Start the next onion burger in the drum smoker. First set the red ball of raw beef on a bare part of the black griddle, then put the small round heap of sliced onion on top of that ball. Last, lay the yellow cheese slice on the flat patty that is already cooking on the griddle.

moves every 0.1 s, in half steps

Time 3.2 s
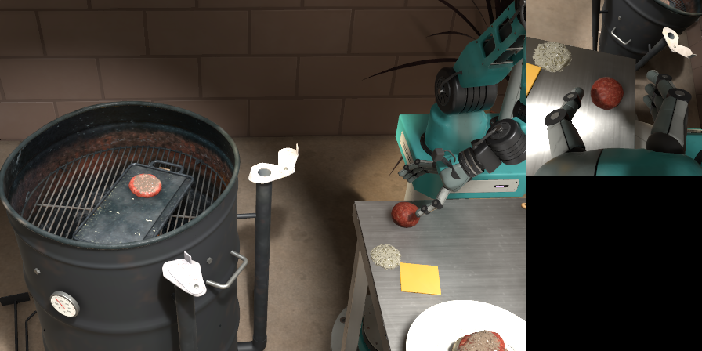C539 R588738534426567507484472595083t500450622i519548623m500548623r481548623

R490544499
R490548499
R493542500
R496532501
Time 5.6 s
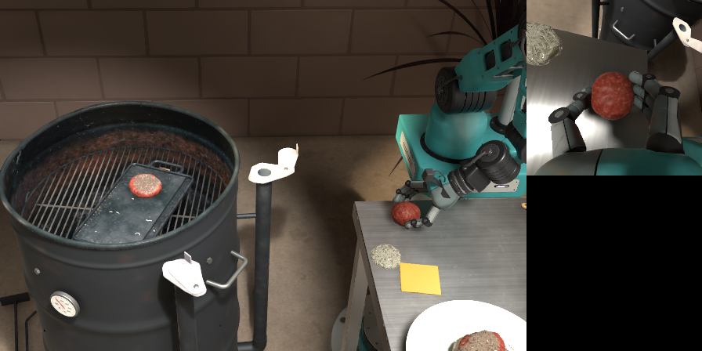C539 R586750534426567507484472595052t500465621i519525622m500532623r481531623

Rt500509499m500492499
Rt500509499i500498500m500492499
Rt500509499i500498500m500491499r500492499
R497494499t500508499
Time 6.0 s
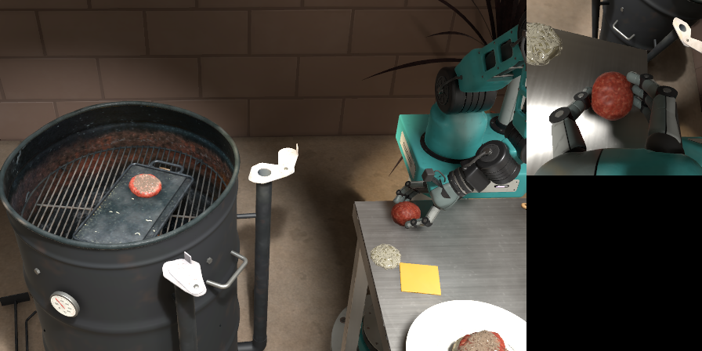C539 R586750534426567507484472595049t500466621i519523622m500530623r481529623

R489482498t500507500m500493500r500494500
R479468495t500505500i500501501
R471456493t500504500m500495500r500496500
R471454493t500503500
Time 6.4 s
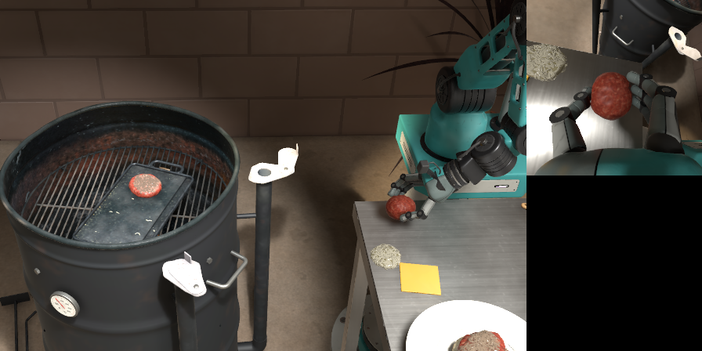C539 R581743533426567507484472595049t500465622i519523623m500529624r481528623

R474458493t500503500i500501500m500496500r500497500
R482470495t500502500i500501500
R492484498
Ri500501500m500497499
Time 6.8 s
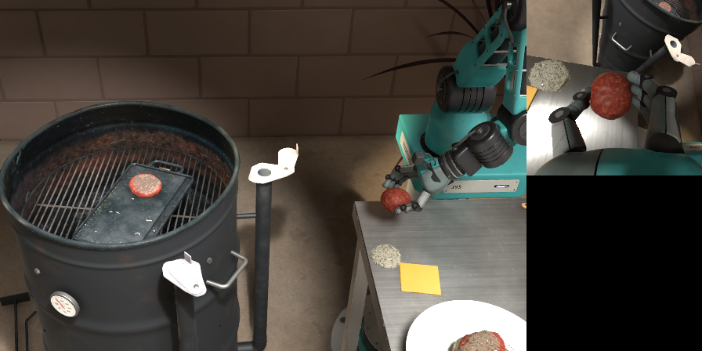C539 R578737532426567507484472595050t500464622i519524623m500529624r481528624

R500500500t500504500m500496499
Rt500506500i500499500r500496499
R488500503500498500500t500508499m500495499r500495499
R466502511i500498499m500494499
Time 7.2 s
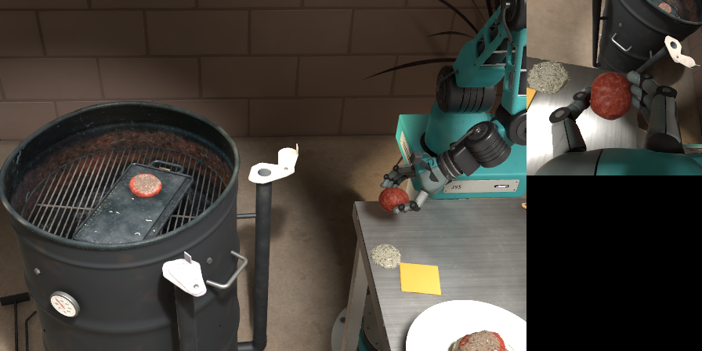C539 R576738532426567507483472595049t500465622i519524623m500529623r481528623

R442504517500498500500m500495499
R424506523500496500500t500505500i500500499r500497500
R410506527498494501500t500504500i500501501m500496500
R402506530498494501500t500503500i500502501m500497500
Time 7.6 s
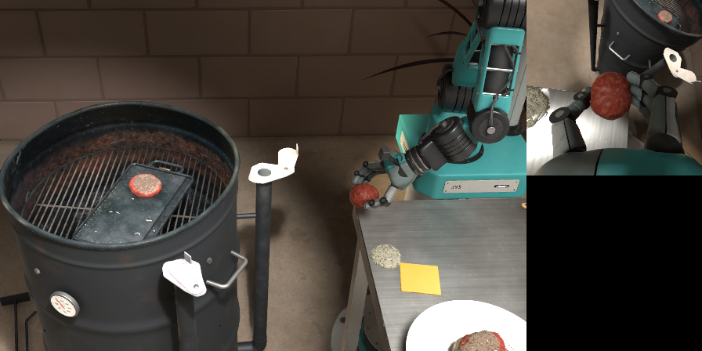C539 R559739537426567504481472594049t500465622i519523623m500529623r481528624

R399506532500494500500t500503500
R396504532500494500500r500498499
R396504532498494501500t500502500
R394506533499494503500i500501500
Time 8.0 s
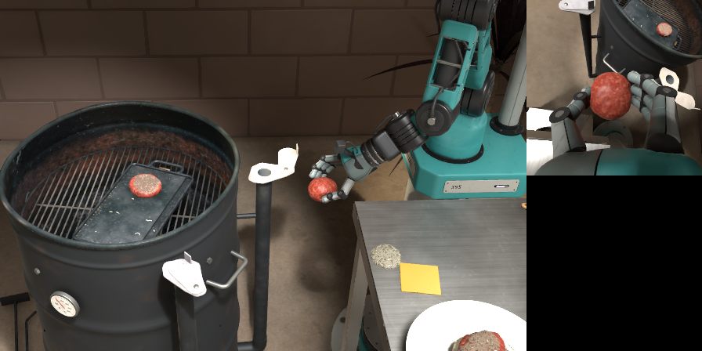C539 R539740543426567502477473593050t500464622i519524623m500529624r481528623

R396506532501494502500t500503500
R398506530500494500500t500506499i500499499m500496499r500496499
R397506533t500509499i500497499m500494499r500495499
R397506533498496501500t500510499r500494499
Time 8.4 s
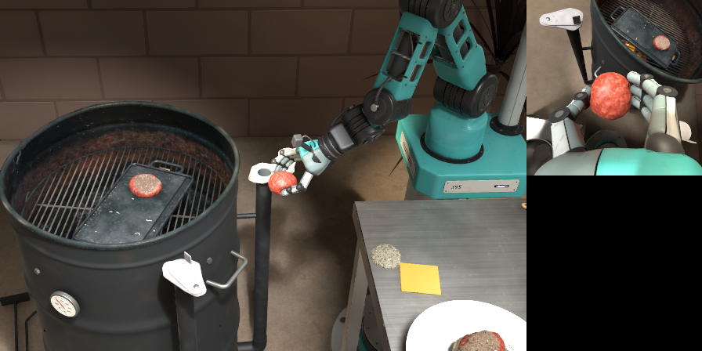C539 R514742551426567499474472592048t500465622i519523622m500528623r481528623

R394504533498494501500t500508499r500495499
R396504532500494500500t500506499i500500501m500496499r500496499
R396506532501494502500t500504500r500497500
R397510533501494502500t500503500i500501501
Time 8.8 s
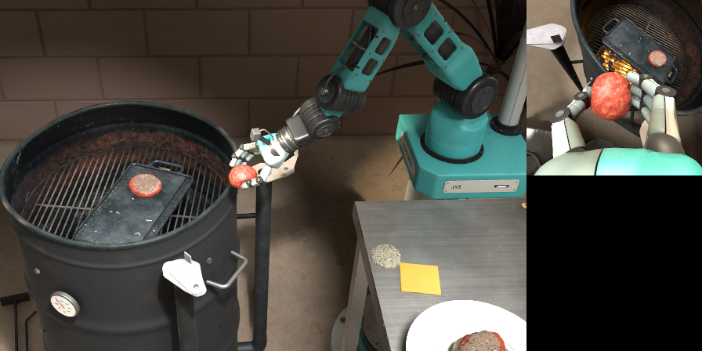C539 R491744557426567496470472591048t500466622i519523623m500528623r481528623

R397514533500494500500i500501500m500497500
R399516529498494501500t500503500i500501500r500497500
R400522531498494501500t500502500r500498500
R399530532500496500500i500501500
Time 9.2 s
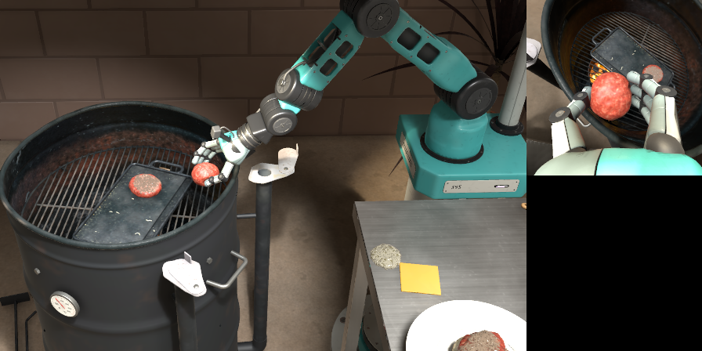C539 R469748564426567493466472590049t500465622i519523623m500528624r481528624

R402536530500496500500
R405544528500496500500
R411550529498496501500
R414558526
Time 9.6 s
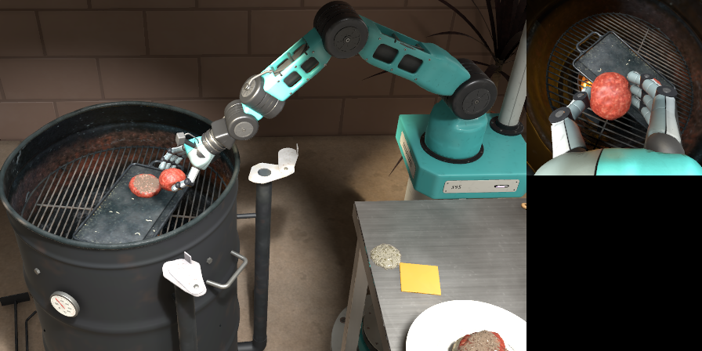C539 R449758570427567490463473589049t500464622i519524623m500528624r481528624

R419562526501498502500
R419566526501498502500
R428566522
R441566516500498500500
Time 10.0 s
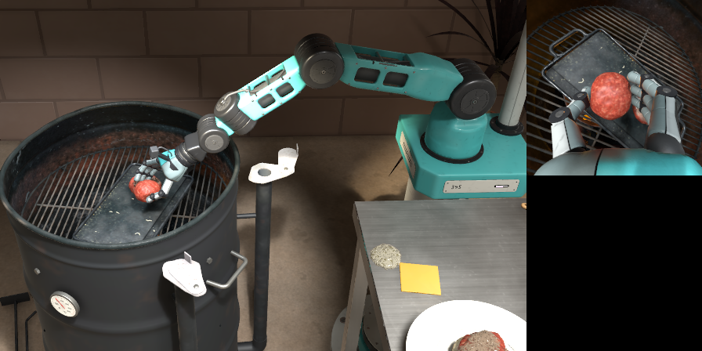C539 R432773575427567490462472588049t500464622i519524623m500528624r481528624

R457562507
R473554506i500501500
R485544503m500498500
R492534498
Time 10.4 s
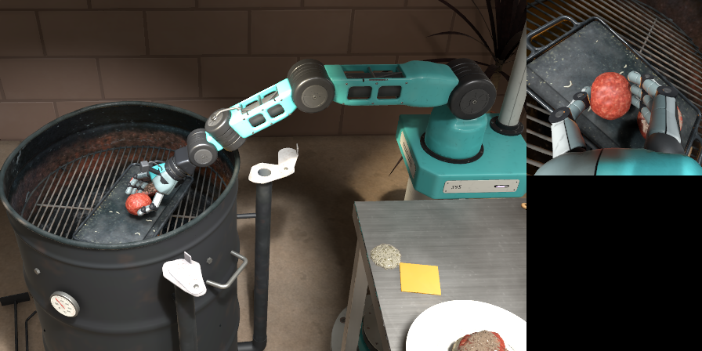C539 R427783576427567489462472588049t500464622i519525623m500528624r481528624

R494524499
R497516499i500499500m500497500
R497510499t500504499m500496499r500497499
hold
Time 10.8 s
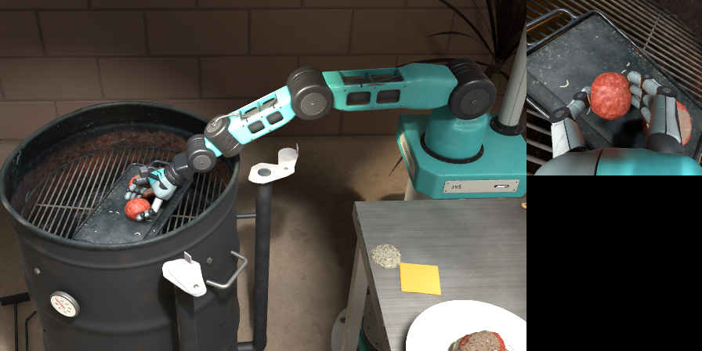C539 R426787575427567489462472588049t500464622i519524623m500528624r481528623

Rt500504500
Rt500503500
Rm500498500r500498500
Rt500502500i500504501m500499500r500501501
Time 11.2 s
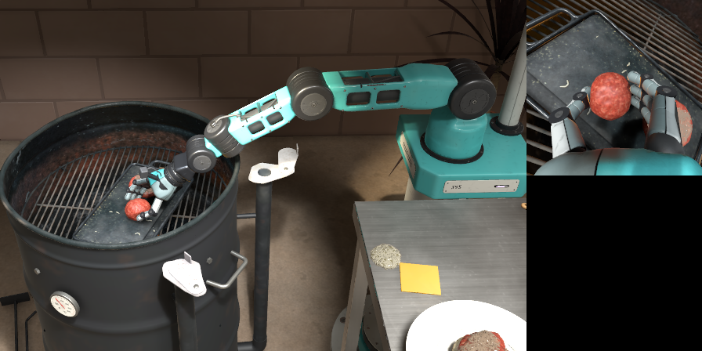C539 R426787575427567489462472588049t500464622i519524623m500528623r481527623

Rt500494502i500514502m500508502r500512502
Rt500482503i500536500m500518503r500533500
Rt500475500i500552489m500529500r500546492
Rt500478498i500546484m500527497r500540487
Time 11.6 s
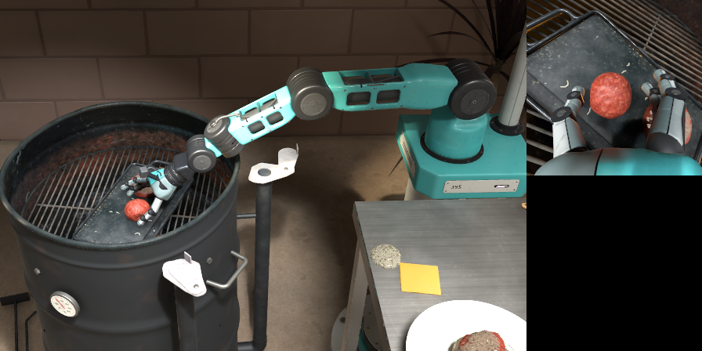C539 R426787575426567489462472588080t500450625i519557625m500545626r481557625

Rt500487498i500528485m500518497
Ri500513490r500511493
Rt500496499r500508494
Rr500506495
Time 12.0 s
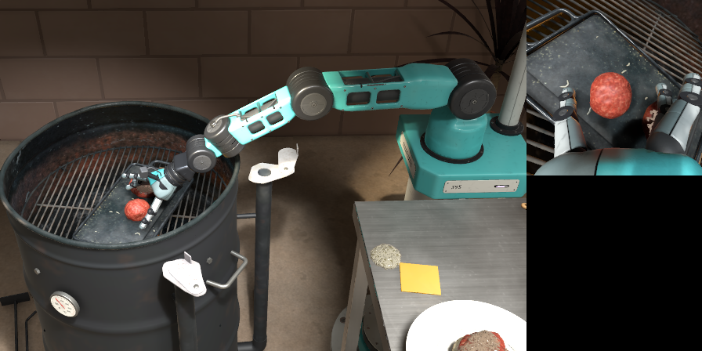C539 R426787575427567489462472588106t500437622i519585609m500563623r481582612

R503490501t500502499m500496500r500505496
R506472501t500507500m500493500
R512450499t500510500m500491500
R518436495t500510499m500490499
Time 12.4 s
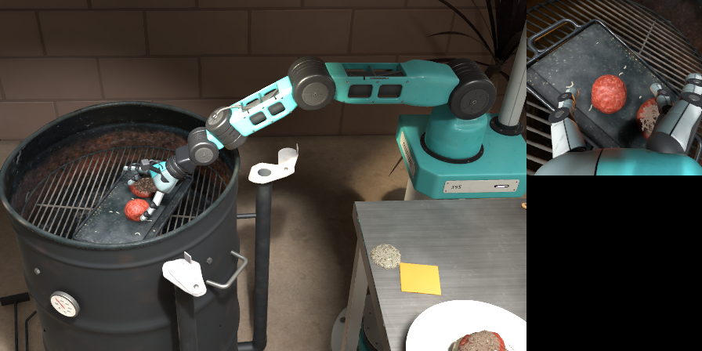C539 R428779575426567489462472588095t500444623i519586608m500554624r481586609

R534426487497502499500t500505500m500499500
R552426477496502498500t500502501i500499501m500494501r500498502
R567426467497504495500t500497500i500501500m500499500r500501500
R574432460497504495500t500501499m500497499
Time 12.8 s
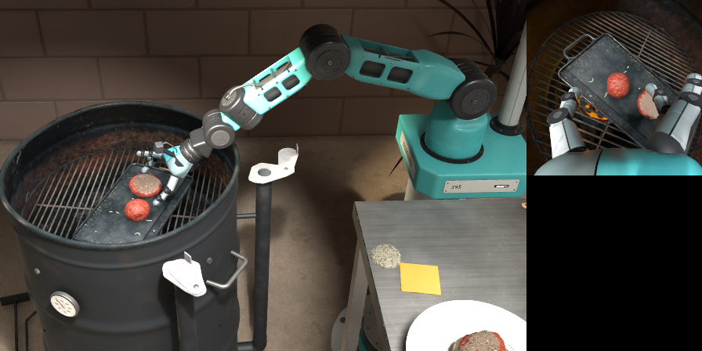C539 R440764570427568489463475590089t500446623i519586608m500549624r481586609

R579436456497504495500t500503499m500498499
R581440455497506495500t500504499
R584444456496506493500t500502500i500499501m500497500r500501499
R585450455496506493500t500505501i500498502m500491501r500499500
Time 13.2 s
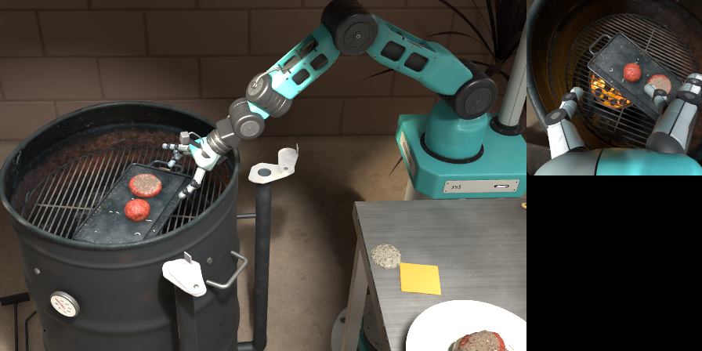C539 R455752562429569490466478591083t500449622i519587608m500547623r481585609

R590458454496506493500t500501500i500499500m500501500r500501499
R593464452496506493500r500502498
R594468454496508493500t500500499i500501499r500502498
R596474450494508494500i500503497m500502500r500503497
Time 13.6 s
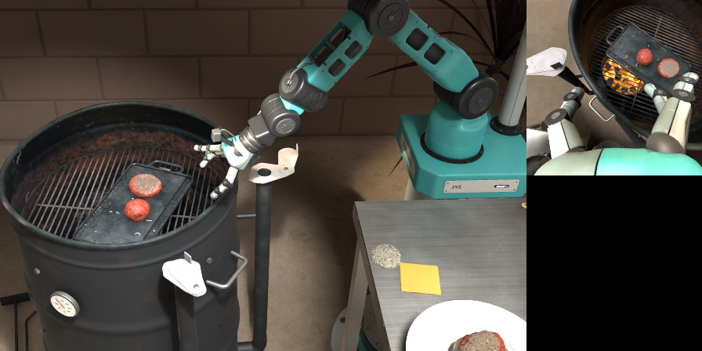C539 R475744552431572491470483594082t500451622i519583611m500547623r481584611

R596480450494508494500i500503497
R597484451496508493500i500503497r500502498
R599486450496508493500i500502498
R597488451496508493500
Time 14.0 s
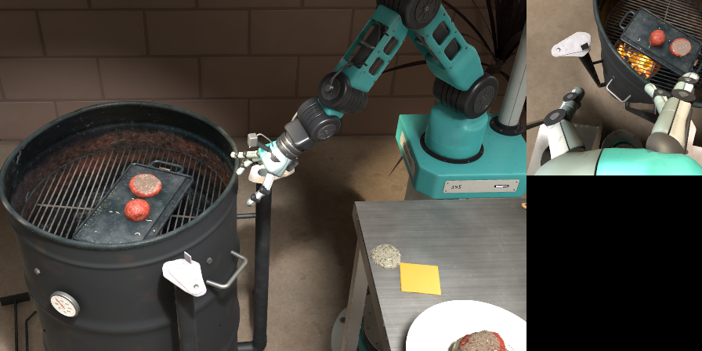C539 R499740540434575492475489596082t500451622i519584611m500548623r481583612

R599488450496508493500r500502498
R596490452496508493500i500502498
R596492452497506495500r500502498
R600494452497506495500r500504496
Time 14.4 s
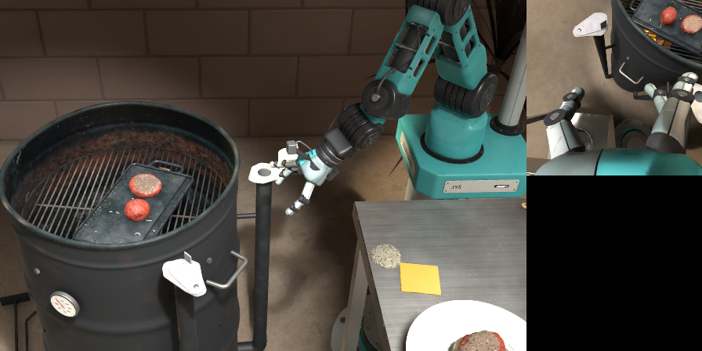C539 R521738530436577493480492598082t500451622i519583611m500548623r481581613

R600496452496508493500i500502498
R599498450496508493500
R597502451497506495500i500502498
R597504451497506495500i500502498
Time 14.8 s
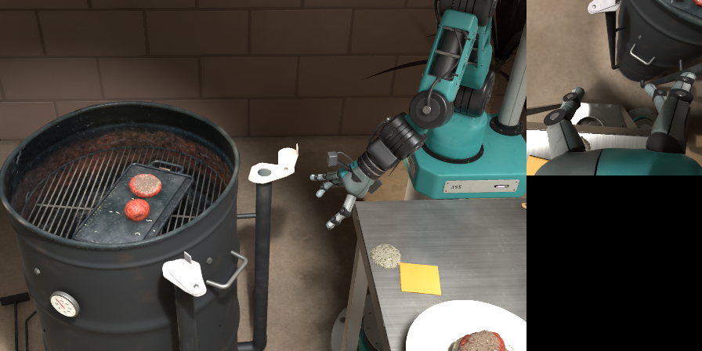C539 R542737520439579494485496599082t500451621i519582612m500548623r481582612

R600508452497506495500i500504496
R597512451497506495500
R592512455498506497500
R583514459498504497500
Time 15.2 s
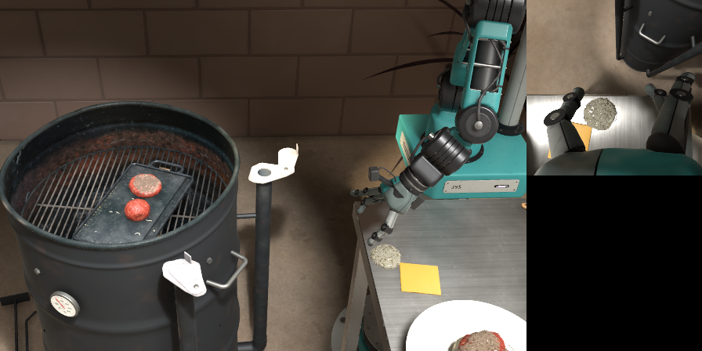C539 R563740510440580495490499599082t500451621i519582612m500548623r481582612

R571514466
R556512472499502498500
R538506482499502498500
R518504490
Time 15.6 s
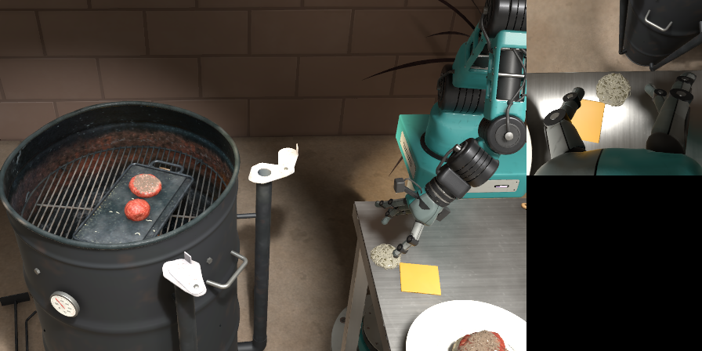C539 R573742505441581495491500600082t500451621i519582612m500548623r481582612

hold
hold
hold
R496518501
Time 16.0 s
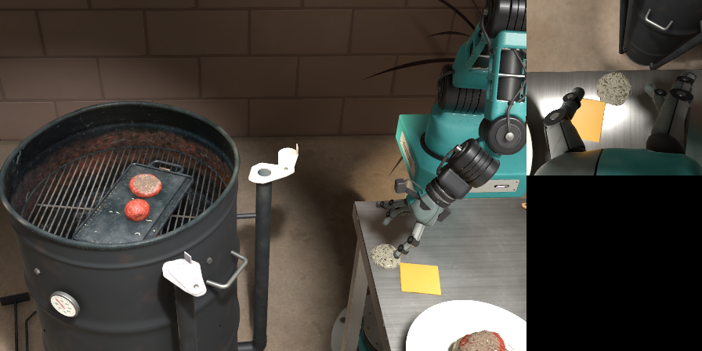C539 R573742505441581494491500600082t500451621i519582612m500548623r481582612

R493536500
R493542500
R494540499
R496532501
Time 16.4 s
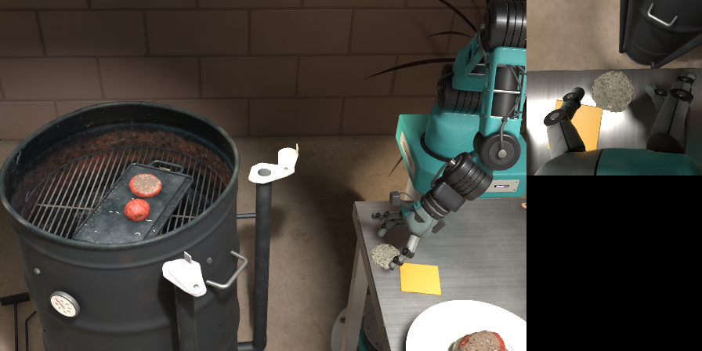C539 R572751504441581495491500600082t500451621i519582612m500548623r481582612

R496524501
R497518499
R499514498
hold
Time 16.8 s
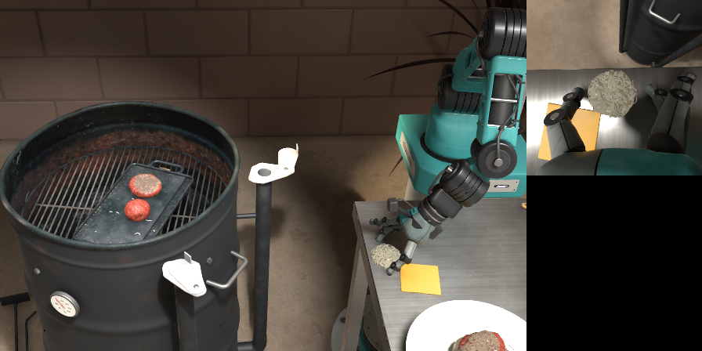C539 R571754504441581495491500600082t500451621i519582612m500548623r481582612

Rr500504496
Rr500505496
hold
Rt500502500m500499500
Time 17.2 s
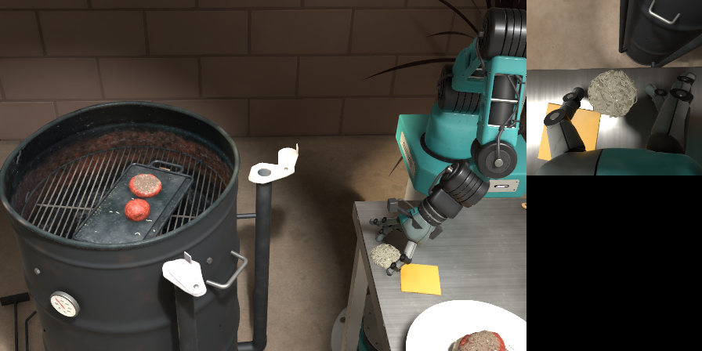C539 R571754504441581495491500600082t500451621i519582612m500548623r481585610

R501502504t500505500m500495500r500502498
R498500508
R499500510m500495500
R501500512m500495500
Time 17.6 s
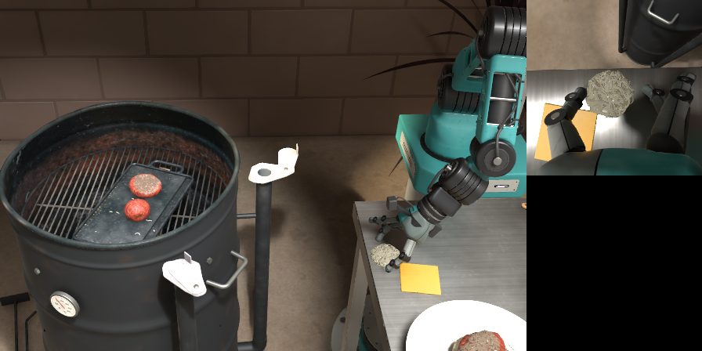C539 R571754506441581495491500600074t500455621i519582612m500544623r481584610

R501502512t500502500m500495500
R499502510t500503500
Rt500504500
Rt500504500
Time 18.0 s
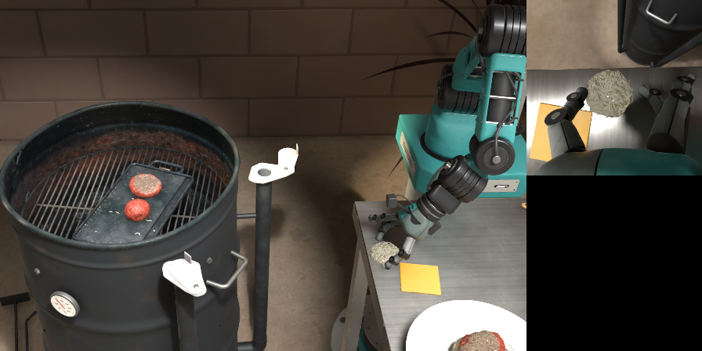C539 R571754508441581495491500600067t500457621i519582612m500538623r481584610

Rt500502500m500495500
Rt500506501i500502498m500488500r500500499
Rt500507500i500499501m500486499r500497503
R499500503t500511500i500497502m500482498r500495504
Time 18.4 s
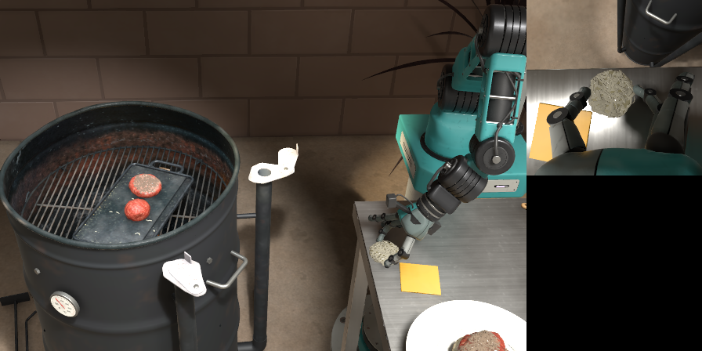C539 R571754508441581495491500600053t500461622i519581613m500529623r481582612

R499500506t500513499i500496503m500483497r500494504
R500502507t500513499i500496503m500486497r500494504
R500502507t500514498i500494504m500486497r500495504
R499502506t500514498i500496503m500487497r500494504
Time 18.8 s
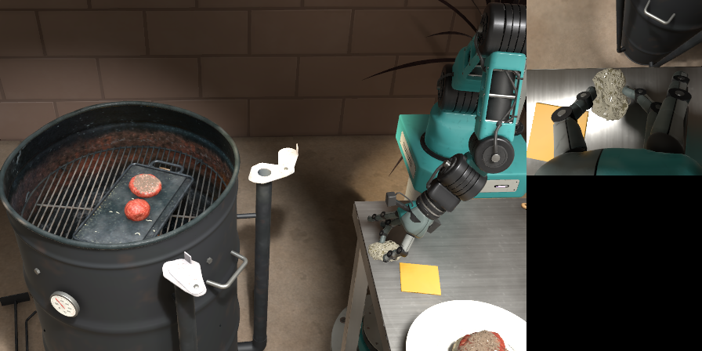C539 R571754509441581495491500600029t500472621i519575617m500516621r481579615

R499502506t500513498m500488497
Rt500512498i500498501m500489497r500495504
R498504504t500511498i500500499m500489497r500494504
Rt500510498i500501499m500490497
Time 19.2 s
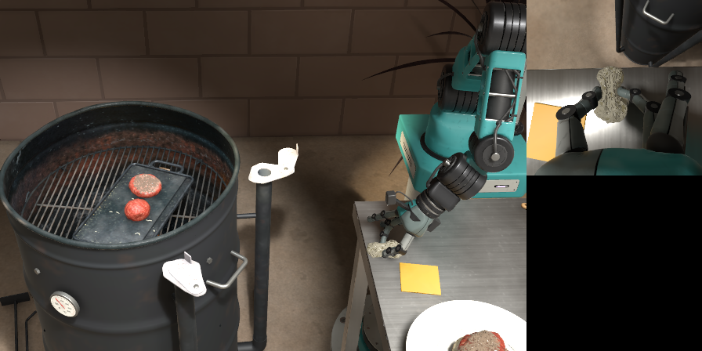C539 R571754510441581495491499600017t500478621i519573619m500510620r481577616

Rt500510498i500498501m500490497r500496503
Rt500508498i500495503m500492498
Rt500505499m500496499r500497502
Rt500503500i500497501m500498501r500499501
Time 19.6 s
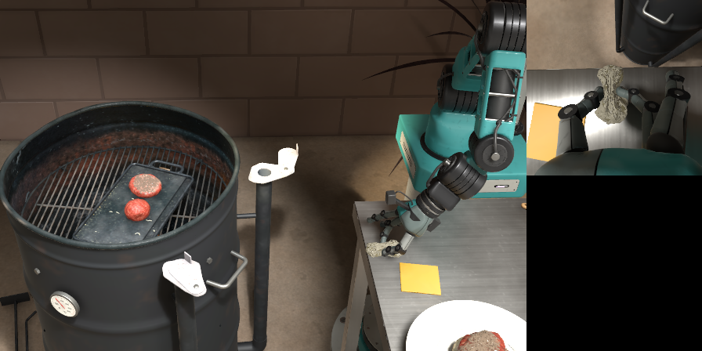C539 R571754510441581496491499600013t500481621i519569620m500509621r481576617

Rt500502500i500500499m500499501r500501499
Rt500501500i500503498m500500501r500502498
Ri500506497r500503497
Rt500501500i500507496m500499500r500501499
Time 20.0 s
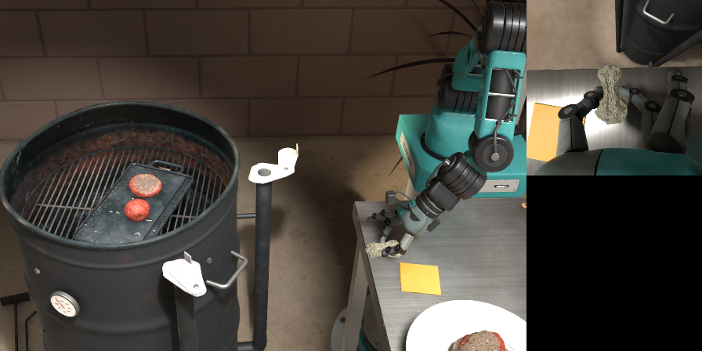C539 R571754510441581495491499600016t500480621i519573618m500511622r481578615

Ri500507496m500499500r500501499
R500502500t500501500i500506496m500501500r500502499
R498492501i500506496r500503498
R495478503t500501500r500504497
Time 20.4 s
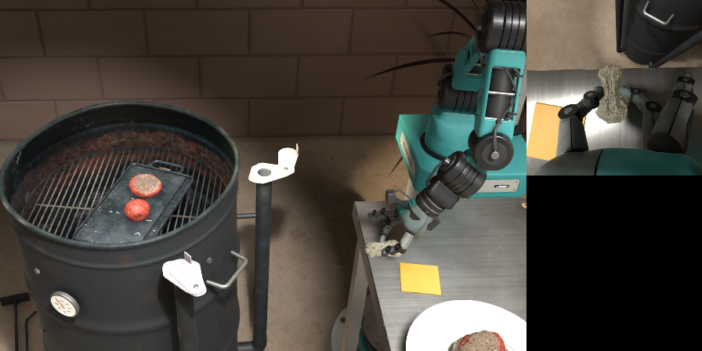C539 R571753510441581495491500600018t500480621i519579614m500513623r481580614

R493462504i500504497
R492450506
R492450506i500502498r500502499
R493456504
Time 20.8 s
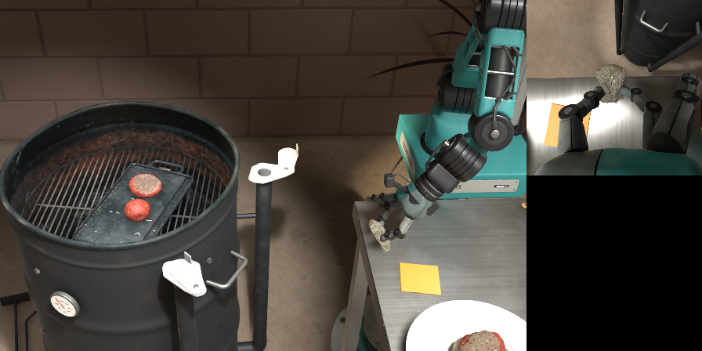C539 R569743511441581494491500600018t500480621i519583611m500513623r481583611

R497474502r500501499
hold
Rm500499500
hold
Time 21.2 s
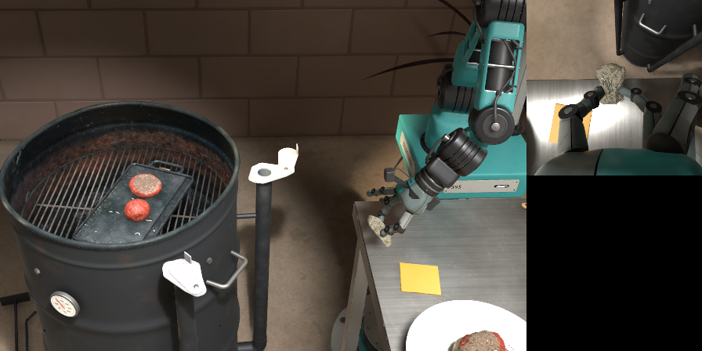C539 R569741511441581495491500600018t500480621i519584611m500513623r481583611

hold
hold
R478500510
R455500523
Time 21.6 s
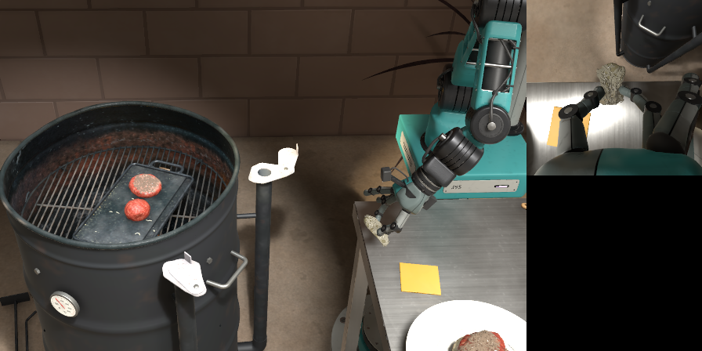C539 R566741513441581495491500600018t500480621i519584610m500513623r481584610

R434500535499500503500
R421498541
R410498546499498503500
R401500550499498503500
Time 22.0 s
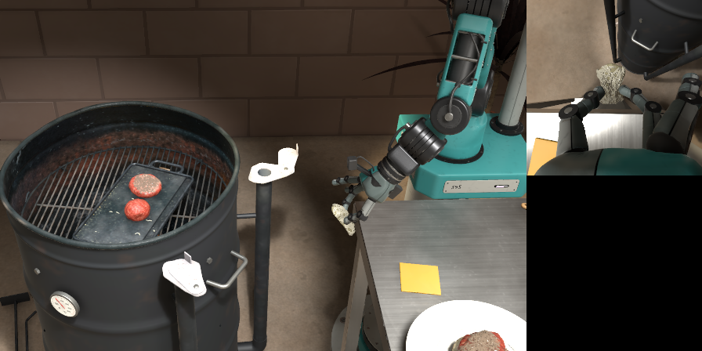C539 R551741520440580494490500600018t500480621i519584610m500513623r481584610

R400500553499498503500
R400500553499498503500
R400500553499500503500
R399500551501500504500
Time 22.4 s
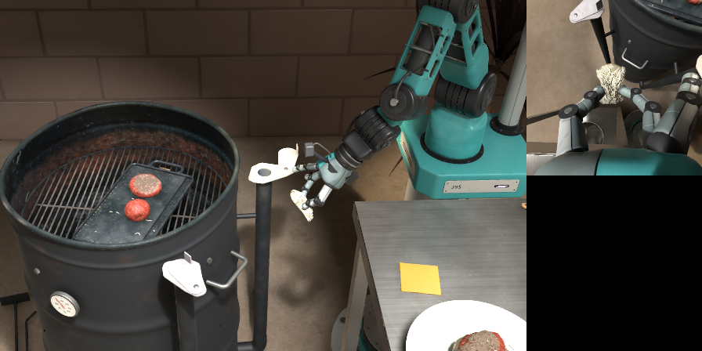C539 R526741533439579493489500599018t500480621i519584610m500513623r481584610

R399500551499498506500
R402500551
R400500553499498503500
R399500554499498503500
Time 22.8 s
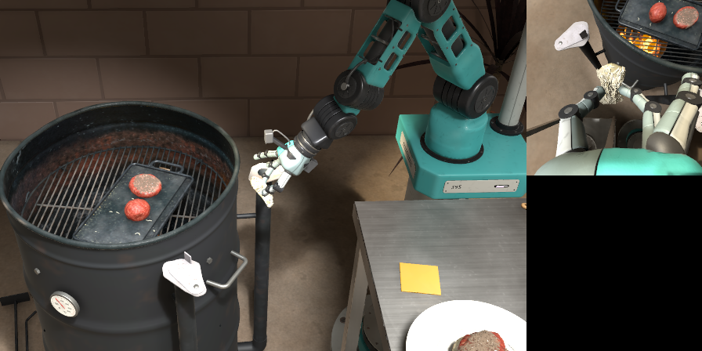C539 R504741544437577492488500599018t500480621i519584610m500513623r481584610

R399502554499498503500
R400506553499498503500
R402512551499500503500
R402516551499500503500
